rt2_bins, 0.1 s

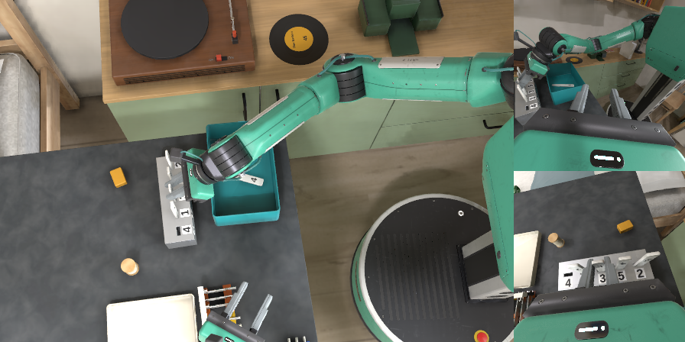R 830 -125 113, 69 10 -72, 13 -99 -2, 19. L 644 141 264, -48 -84 -26, -87 50 0, 42. Camera 644 269 1338, -1 -33 -94, -100 4 0

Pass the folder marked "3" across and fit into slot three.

0 128 128 128 128 128 127 234 128 128 128 128 128 128 158
